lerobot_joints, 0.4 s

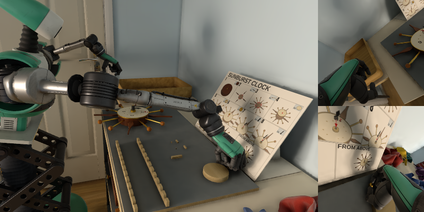R joints 109 39 -120 47 76 -57 69, 718 -462 9, -1 -1 -100, 64 -77 0, 3, tips 17 32 106, 18 58 108, 6 43 74, -10 40 66, -22 39 59. L joints 134 95 -101 138 78 -79 45, 427 298 167, -1 1 -100, -100 -1 1, 13, tips 18 -27 107, 17 -67 108, 6 -44 74, -10 -40 66, -22 -39 59. Torso joints 163. Base. Camera 291 -984 457, 30 89 -34, 95 -30 3
{"right_j1.pos": 109.0, "right_j2.pos": 38.7, "right_j3.pos": -119.7, "right_j4.pos": 46.6, "right_j5.pos": 75.7, "right_j6.pos": -56.6, "right_j7.pos": 69.1, "right_grip.pos": 4, "right_thumb_x.pos": 17.1, "right_thumb_y.pos": 32.2, "right_thumb_z.pos": 106.2, "right_index_x.pos": 18.4, "right_index_y.pos": 58.1, "right_index_z.pos": 108.0, "right_middle_x.pos": 5.7, "right_middle_y.pos": 43.1, "right_middle_z.pos": 73.8, "right_ring_x.pos": -10.0, "right_ring_y.pos": 40.0, "right_ring_z.pos": 66.2, "right_little_x.pos": -21.5, "right_little_y.pos": 39.3, "right_little_z.pos": 59.5, "left_j1.pos": 134.4, "left_j2.pos": 94.9, "left_j3.pos": -100.5, "left_j4.pos": 138.2, "left_j5.pos": 77.7, "left_j6.pos": -79.5, "left_j7.pos": 44.5, "left_grip.pos": 14, "left_thumb_x.pos": 17.5, "left_thumb_y.pos": -27.0, "left_thumb_z.pos": 106.8, "left_index_x.pos": 17.2, "left_index_y.pos": -66.9, "left_index_z.pos": 108.2, "left_middle_x.pos": 6.1, "left_middle_y.pos": -43.6, "left_middle_z.pos": 74.2, "left_ring_x.pos": -10.2, "left_ring_y.pos": -40.4, "left_ring_z.pos": 65.7, "left_little_x.pos": -21.7, "left_little_y.pos": -38.7, "left_little_z.pos": 59.2, "t1.pos": 163.0, "forward.pos": 0.0, "left.pos": 0.0, "turn_left.pos": 0.0}

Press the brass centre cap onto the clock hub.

{"right_j1.pos": 111.4, "right_j2.pos": 38.7, "right_j3.pos": -122.2, "right_j4.pos": 47.5, "right_j5.pos": 77.6, "right_j6.pos": -56.8, "right_j7.pos": 69.0, "right_grip.pos": 0, "right_thumb_x.pos": 17.7, "right_thumb_y.pos": 36.0, "right_thumb_z.pos": 105.3, "right_index_x.pos": 19.5, "right_index_y.pos": 54.9, "right_index_z.pos": 105.9, "right_middle_x.pos": 6.0, "right_middle_y.pos": 43.5, "right_middle_z.pos": 69.4, "right_ring_x.pos": -9.9, "right_ring_y.pos": 39.9, "right_ring_z.pos": 60.9, "right_little_x.pos": -21.0, "right_little_y.pos": 39.3, "right_little_z.pos": 55.3, "left_j1.pos": 134.7, "left_j2.pos": 94.9, "left_j3.pos": -100.2, "left_j4.pos": 138.2, "left_j5.pos": 78.0, "left_j6.pos": -79.7, "left_j7.pos": 44.4, "left_grip.pos": 14, "left_thumb_x.pos": 17.6, "left_thumb_y.pos": -27.0, "left_thumb_z.pos": 106.8, "left_index_x.pos": 16.5, "left_index_y.pos": -67.1, "left_index_z.pos": 108.3, "left_middle_x.pos": 6.6, "left_middle_y.pos": -43.2, "left_middle_z.pos": 73.9, "left_ring_x.pos": -10.3, "left_ring_y.pos": -40.1, "left_ring_z.pos": 65.3, "left_little_x.pos": -21.1, "left_little_y.pos": -38.4, "left_little_z.pos": 58.8, "t1.pos": 161.5, "forward.pos": 0.0, "left.pos": 0.0, "turn_left.pos": 0.0}
